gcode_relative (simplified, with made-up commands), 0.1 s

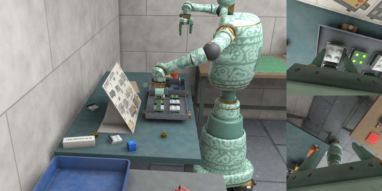R 419 -398 309, 1 0 -100, -50 -87 -1, 110. L 338 579 79, 1 0 -100, 27 -96 0, 55. Base. Camera -112 2054 792, 32 -86 -39, -94 -35 0

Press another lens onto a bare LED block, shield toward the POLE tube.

T2 G91 G1 X0.0 Y0.0 Z0.5 A0.0 B0.0 C0.0 S45.2
